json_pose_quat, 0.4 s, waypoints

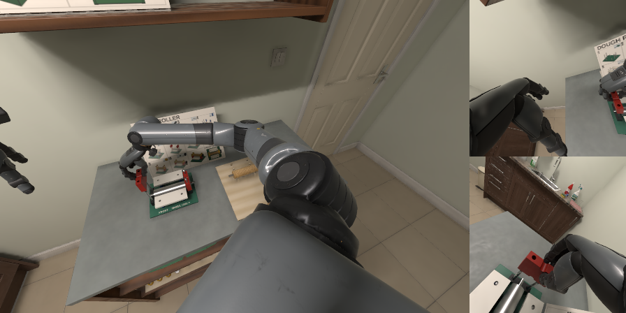R 645 -133 185, -2 4 -100, 49 87 3, 14, tips 17 31 123, 25 62 124, 6 61 125, -13 42 57. L 604 58 430, 0 0 -100, -100 0 0, 96, tips 17 13 122, 29 -106 123, 6 -107 125, -18 -107 121. Base. Head -53 47. Camera 99 -64 711, 41 -54 -73, -80 -61 0
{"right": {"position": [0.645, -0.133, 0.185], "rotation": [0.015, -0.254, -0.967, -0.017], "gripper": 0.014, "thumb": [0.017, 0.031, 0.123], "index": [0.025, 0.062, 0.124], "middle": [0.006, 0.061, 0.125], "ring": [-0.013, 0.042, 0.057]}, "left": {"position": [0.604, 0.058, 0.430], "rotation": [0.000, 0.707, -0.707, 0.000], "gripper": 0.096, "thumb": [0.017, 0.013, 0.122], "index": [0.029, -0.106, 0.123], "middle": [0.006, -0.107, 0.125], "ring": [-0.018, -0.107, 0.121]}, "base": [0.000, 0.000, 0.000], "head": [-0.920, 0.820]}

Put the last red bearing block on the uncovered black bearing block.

{"right": {"position": [0.646, -0.133, 0.173], "gripper": 0.000, "thumb": [0.019, 0.055, 0.113], "index": [0.024, 0.049, 0.120], "middle": [0.006, 0.049, 0.119], "ring": [-0.013, 0.041, 0.057]}, "base": [0.000, 0.000, 0.001]}
